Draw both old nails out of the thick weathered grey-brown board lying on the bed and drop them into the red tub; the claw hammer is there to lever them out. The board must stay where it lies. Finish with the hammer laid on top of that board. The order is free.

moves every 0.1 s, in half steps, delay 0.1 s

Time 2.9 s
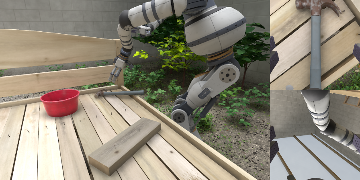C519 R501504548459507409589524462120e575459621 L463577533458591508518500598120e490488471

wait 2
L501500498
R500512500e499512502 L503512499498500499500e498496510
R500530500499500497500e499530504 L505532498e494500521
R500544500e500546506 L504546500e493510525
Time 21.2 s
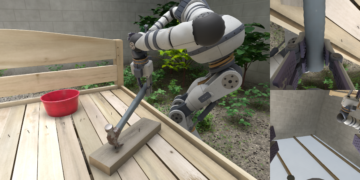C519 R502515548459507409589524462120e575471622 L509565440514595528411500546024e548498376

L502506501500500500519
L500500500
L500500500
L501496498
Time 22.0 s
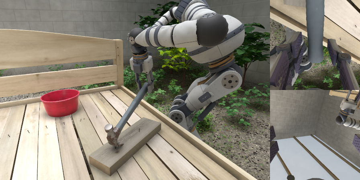C519 R501515548459507409589524462120e575471622 L508557437514595528411499546043e551499376

L495472490e500486496
Le496494499
L500498500
hold
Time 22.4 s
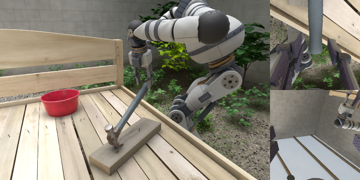C519 R501515548459507409589524462120e575471622 L508553436514595528411500546043e551497376

hold
L500500500500498500460
L500502500500498500460
L500502500500500500460
hold
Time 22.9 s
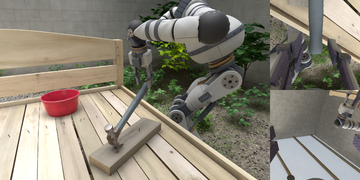C519 R501515548459507409589524462120e575471622 L508554436514595528411500545039e551497376

L500500500500500500470
hold
hold
hold
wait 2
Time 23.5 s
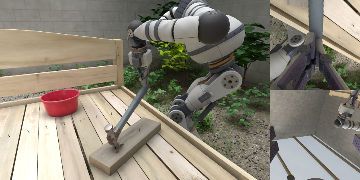C519 R501515548459507409589524462120e575471622 L508554436514595528411500546000e551497376

hold
hold
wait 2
L497500501497500501500
L495502502
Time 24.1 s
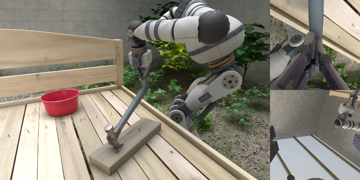C519 R501515548459507409589524462120e575471622 L508554436514595527411500546000e551497376

L497508503497500501500
L499512502
L501514503
L501518503
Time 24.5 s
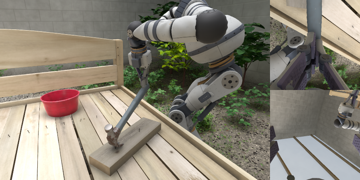C519 R501515548459507409589524462120e575471622 L507555436514596526411500546000e549497376

L503518503497500501500
L503518503
L501518503
hold
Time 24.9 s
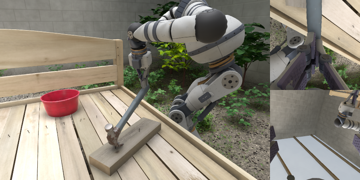C519 R502515548459507409589524462120e575471622 L508556437514596526411500546000e549496376

hold
L503518503495500502500
L503520503
L505522504
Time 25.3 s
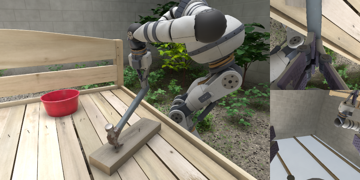C519 R502515548459507409589524462120e575471622 L507556437514596526411500546000e548496376

L505524504495498502500
hold
hold
hold
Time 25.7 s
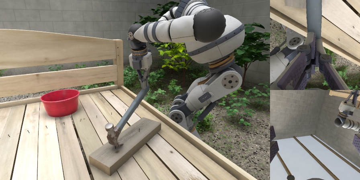C519 R502515548459507409589524462120e575471622 L508557438513596525411500546000e548496376

L504518501
hold
hold
L505522504
L506526507495500502500
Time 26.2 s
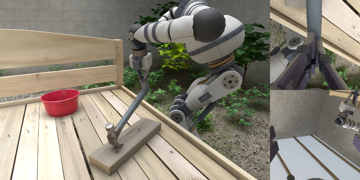C519 R502515548459507409589524462120e575471622 L508557438513596525411500546000e548496376

L507530509
L507532509495500502500
L508528507
hold
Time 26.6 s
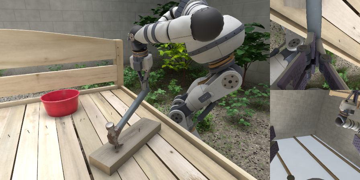C519 R502515548459507409589524462120e575471622 L508559439512597523411500546000e546495376

hold
hold
hold
L507524505
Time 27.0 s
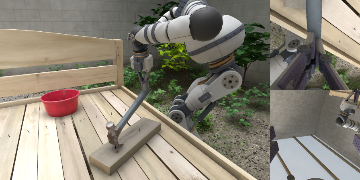C519 R502515548459507409589524462120e575471622 L508560439511597522411500546000e546495376

L507530509
L509534510
L509534510501500498500
L509536510
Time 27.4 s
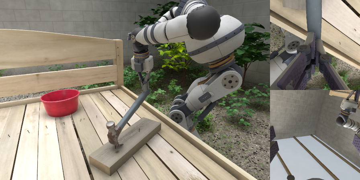C519 R502515548459507409589524462120e575471622 L509562440510597520411500546000e543494376

L509534510503500497500
L506528507
hold
L506520502
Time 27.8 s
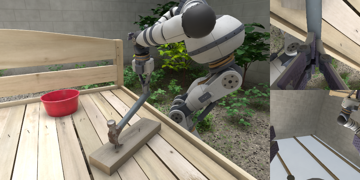C519 R502515548459507409589524462120e575471622 L509564441510598519411500546000e541493376

hold
hold
L504528506503498497500
L505536510501498498500
L506542513500498500500
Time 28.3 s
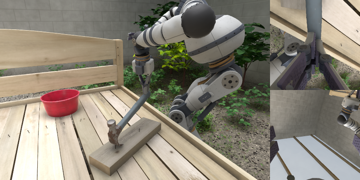C519 R502515548459507409589524462120e575471622 L510566442510598519411500546000e539492377

L507544511500498500500
L507544509
L507542509501500498500
L508540507500500500500
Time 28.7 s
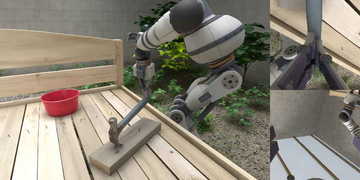C519 R502515548459507409589524462120e575471622 L510572444508598516411500545000e530488379

L507536505500500500500
L505526504
L504518501
L502512501503500499500
